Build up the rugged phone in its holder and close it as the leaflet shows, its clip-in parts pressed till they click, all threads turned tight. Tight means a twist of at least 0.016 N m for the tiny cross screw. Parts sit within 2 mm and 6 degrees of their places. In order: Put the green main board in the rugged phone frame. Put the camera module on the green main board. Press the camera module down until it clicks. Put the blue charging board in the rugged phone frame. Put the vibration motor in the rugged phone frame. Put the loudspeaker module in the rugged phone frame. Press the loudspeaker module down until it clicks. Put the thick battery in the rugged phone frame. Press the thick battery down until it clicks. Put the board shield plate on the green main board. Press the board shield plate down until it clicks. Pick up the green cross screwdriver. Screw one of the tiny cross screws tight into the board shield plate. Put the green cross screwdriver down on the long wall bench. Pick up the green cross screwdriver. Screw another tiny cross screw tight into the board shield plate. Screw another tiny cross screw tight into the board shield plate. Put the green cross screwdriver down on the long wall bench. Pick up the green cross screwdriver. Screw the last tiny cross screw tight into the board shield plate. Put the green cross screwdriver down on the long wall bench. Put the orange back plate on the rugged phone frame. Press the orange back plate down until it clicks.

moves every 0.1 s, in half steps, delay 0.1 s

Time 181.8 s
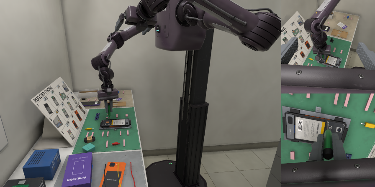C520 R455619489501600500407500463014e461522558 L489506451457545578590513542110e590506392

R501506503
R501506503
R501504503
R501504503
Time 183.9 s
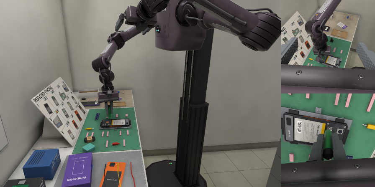C520 R455620489500600500407500463014e461523558 L489506451457545578590513542110e590506392

R501484503
R499488504
hold
R501500503
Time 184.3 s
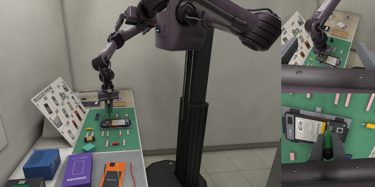C520 R454619489500600500407500463014e461522558 L489506451457545578590513542110e590506392

R502504501
R502506501
R501504503
R503504503
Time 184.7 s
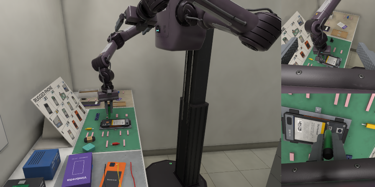C520 R454619489500600500407500463014e461523558 L489506451457545578590513542110e590506392

R503504503
R501502503
hold
hold
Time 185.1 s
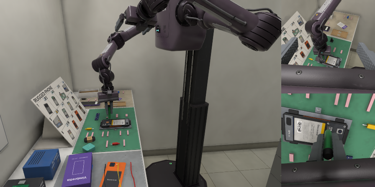C520 R454621489500600500407500463014e461523558 L489506451457545578590513542110e590506392

R503500503
R503502503
R501504503
hold
hold
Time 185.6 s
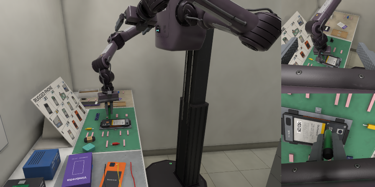C520 R454621489500600500407500463014e461523558 L489506451457545578590513542110e590506392

R504500501501500503500
R504502501501506503500
R501502503500544500500
R503502503498584499500
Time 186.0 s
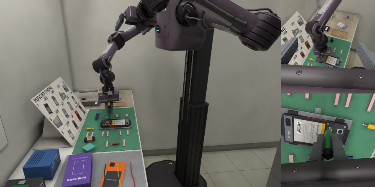C520 R455621489499600501405499469014e462524557 L489506451457545578590513542110e590506392

R502502505498602499500
R502502505498604499500
R503502503500604500500
R503502503500606500500
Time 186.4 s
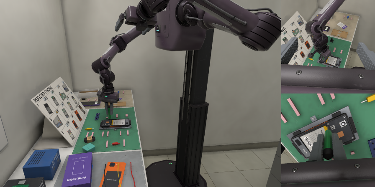C520 R455621489499600500410500543014e465530559 L489506451457545578590513542110e590506392

R502502501500606500500
R501502503498606499500
R501502503498606499500
R500502504498606499500
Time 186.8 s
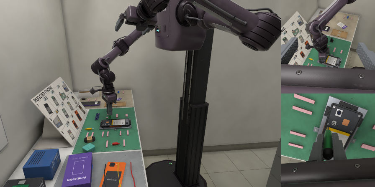C520 R455621489499600500469500595014e470535560 L489506451457545578590513542110e590506392

R501502503500606500500
R501502503500604500500
R501502503500604500500
R501502503500606500500
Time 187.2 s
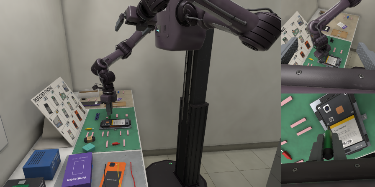C520 R455621489499600500547500588014e474540560 L489506451457545578590513542110e590506392

R500502504498606499500
R500502504498606499500
R501502503500604500500
R501502503500604500500
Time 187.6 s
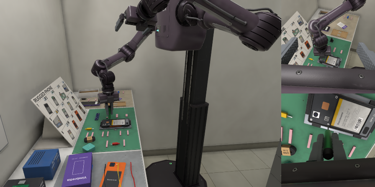C520 R455621489500600500596500527014e480545559 L489506451457545578590513542110e590506392

R501502503500606500500
R501502503500606500500
R500502504498606499500e540524489
R500502504498606499500
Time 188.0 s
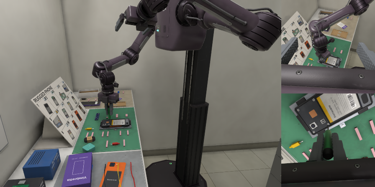C520 R455621488499600501586501450014e487550557 L489506451457545578590513542110e590506392

R500502504498604499500e559530486
R500500504498598499500e572532484
R503494503500562500500
R502486505500516500500e528508489
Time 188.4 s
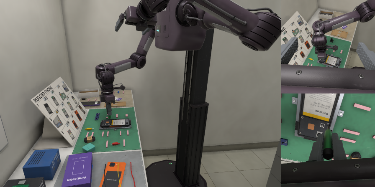C520 R454621489500600500530500405014e500555554 L489506451457545579590513541110e590506392

R499486504500466500500e517504489
R501494503500430500500e507502494
R502494501500418500500e501500496
R501496503500414500500e501500496
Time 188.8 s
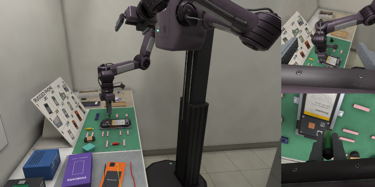C520 R454619489500600500559500419014e503556552 L489506451457545578590513542110e590506392

R501496503500414500500e501500496
R503496503500414500500e503500497
R504494501499414502500e501500498
R504494501499414502500e501500498
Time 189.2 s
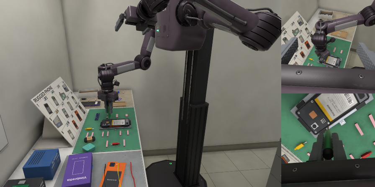C520 R455619489500600500596500473014e504556552 L489506451457545578590513542110e590506392

R502496501502416501500e501500496
R501496503500418500500e501498496
R503500503500434500500
R501502503500456500500e489498502
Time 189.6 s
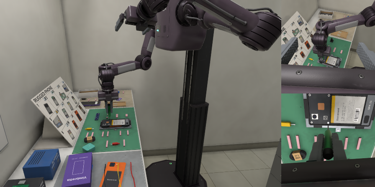C520 R455618489500600500594500535014e504556552 L489506451457545578590513541110e590506392

R500502504500480500500
R503500503500494500500
hold
hold
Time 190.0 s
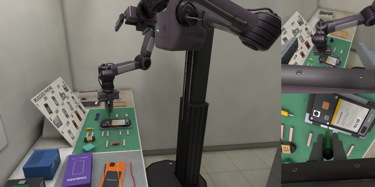C520 R455619489500600500587500549014e504556552 L489506451457545578590513542110e590506392

R501502503500484500500e497500501
R500504504500466500500
R500502506498450499500e493498502
R500498504498436499500e498500499
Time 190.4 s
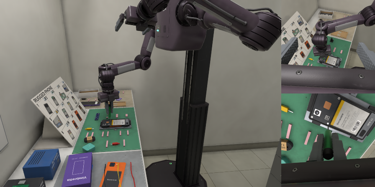C520 R455619489500600500577500564014e503556553 L489506451457545578590513542110e590506392

R502498501500418500500e501500498
R501496503500402500500e495498496
R501496503500396500500e494498498
R499496502500394500500e497498497
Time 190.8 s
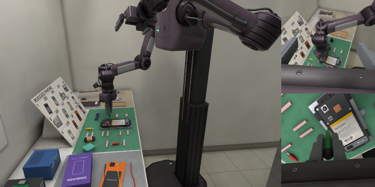C520 R455619489500600500521500598014e503556552 L489506451457545578590513542110e590506392

R502496501500394500500e499500497
R504496501499394502500e501500498
R504496501500394500500e501500498
R501496503500394500500e501498496
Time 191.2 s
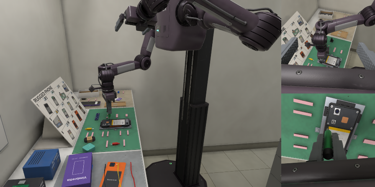C520 R455619489500600500443499582014e504556552 L489506451457545578590513542110e590506392

R500494504498394499500e497498497
R501496503500392500500e489496496
R499496502500392500500
R501496503500398500500e464488499
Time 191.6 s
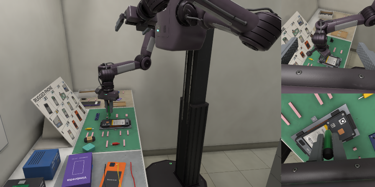C520 R455618489500600500401500513014e502555552 L489506451457545578590513542110e590506392

R501500503500424500500
R501506503501454498500
R503504503500480500500 L503498503
R502500505498494499500
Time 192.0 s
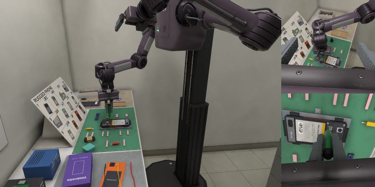C520 R455619489500600500406500465014e497554553 L489506451457545578590513542110e590506392

hold
hold
R500500500500504500500
R500504500500506500500
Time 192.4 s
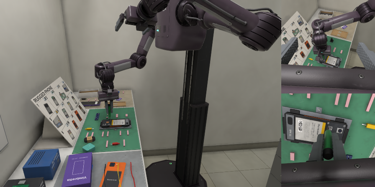C520 R455619489500600500407500463014e496554553 L489506451457545578590513542110e590506392

R501506503
R503506503499502502500
R503506503
R503506503
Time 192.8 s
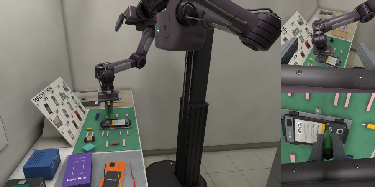C520 R455621489500600500406500466014e496554555 L489506451457545578590513542110e590506392

R501504503
R501502503500506500500
R503502503500544500500
R503502503500584500500e540514491
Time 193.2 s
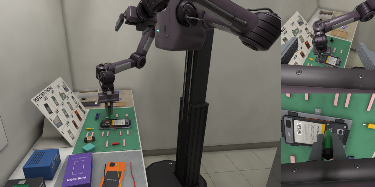C520 R455621489500600500404500472014e497554555 L489506451457545578590513542110e590506392

R504502501500600500500
R505502504498604499500
R502502505498604499500
R503502503501604498500
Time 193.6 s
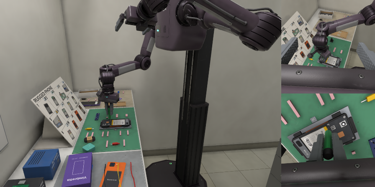C520 R455621489499600500407499537014e505557555 L489506451457545579590513541110e590506392

R503502503501606498500
R504502501500606500500
R505502504498604499500
R505502504498604499500
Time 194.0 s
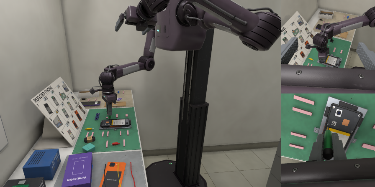C520 R455621489499600500471499596014e512559556 L489506451457545578590513542110e590506392

R502502501501604498500
R502502501501604498500
R503502503498606499500
R502502501500606500500
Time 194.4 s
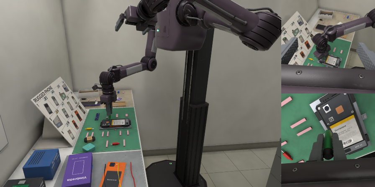C520 R455621489500600500548500588014e515559556 L489506451457545578590513541110e590506392

R504502501500604500500
R501502503500604500500
R501502503500604500500
R501502503500604500500
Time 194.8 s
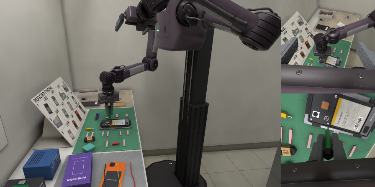C520 R455621488500600500596500526014e516560555 L489506451457545578590513542110e590506392

R502502505498606499500
R503502503498606499500e500496477
R501502503501604498500
R501502503501604498500
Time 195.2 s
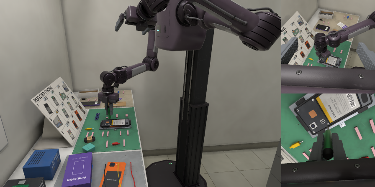C520 R455621488499600500586501449014e516559552 L489506451457545578590513542110e590506392

R503502503500604500500
R503500503500598500500e498498489
R503494503498560499500
R503486503498514499500
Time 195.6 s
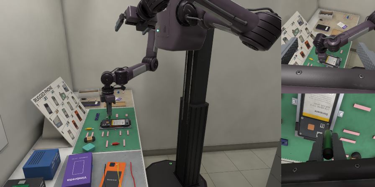C520 R455621488499600501535501406014e516559549 L489506451457545579590513542110e590506392

R502486501500460500500
R499492502500418500500
R499496502501402498500
R504498501500400500500
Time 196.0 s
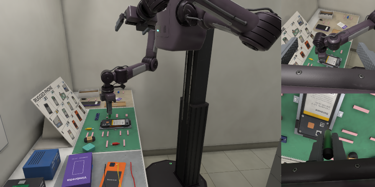C520 R455619488500600500564500423014e515559553 L489506451457545578590513541110e590506392

R501498503498400499500
R501498503500400500500
R502496501500400500500
R501496503498402499500
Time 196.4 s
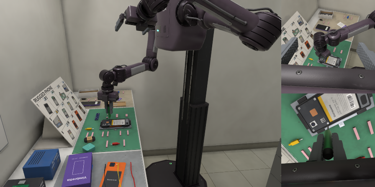C520 R455619488500600501600500491014e516560555 L489506451457545578590513542110e590506392

R503498503498400499500
R504498501500400500500
R501498503500400500500
R501496503500400500500
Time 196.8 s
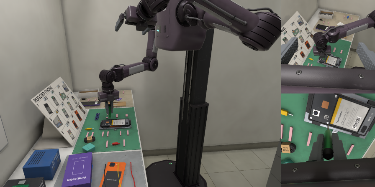C520 R455619488500600501577500564014e515560555 L489506451457545578590513542110e590506392

R500496504498402499500
R500498504498402499500
R503498503500400500500
R503496503500400500500
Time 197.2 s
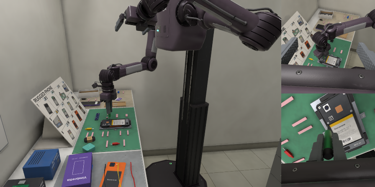C520 R455619489500600500511500599014e513559554 L489506451457545578590513542110e590506392

R501496503500400500500
R502498501500400500500
R501498503500400500500e478492490
R499496504501400498500
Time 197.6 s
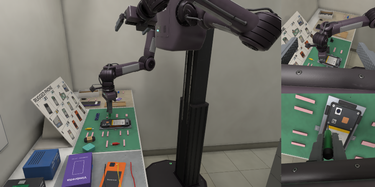C520 R455618489499600500445499584014e510558553 L489506451457545578590513542110e590506392

R499496502501400498500
R501498503500400500500e472490494
R500498504500400500500
R500496504498406499500
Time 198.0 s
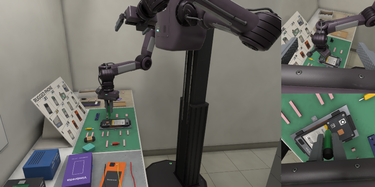C520 R455618489500600500401499511014e503556552 L489506451457545578590513542110e590506392

R499500502501430498500
R501506503501456498500
R501504503500478500500
hold
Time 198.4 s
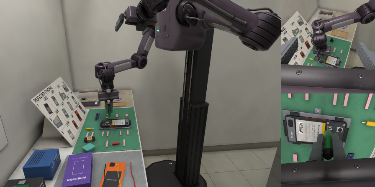C520 R455619489500600500407500464014e497554553 L489506451457545578590513542110e590506392

hold
hold
hold
hold
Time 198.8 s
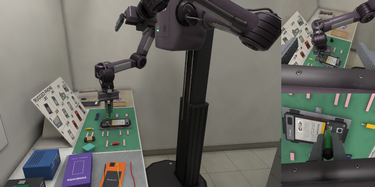C520 R455619489500600500407500463014e496554553 L489506451457545578590513542110e590506392

R501502503498502499500
R501506503498504499500
R501508503
R501506503
R501504503
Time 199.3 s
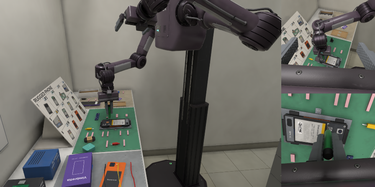C520 R455620489500600500406500465014e496554554 L489506451457545578590513542110e590506392

R501506503
R501504503
R501502503500508500500
R503504503500544500500e525510496
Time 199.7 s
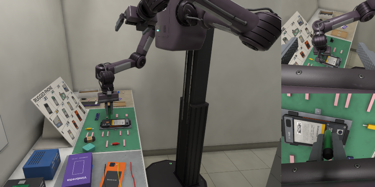C520 R455621489500600500406500465014e495554555 L490506451457545578590513542110e590506392

R503504503500584500500
R505504504500602500500
R505504504500604500500
R505504504500604500500
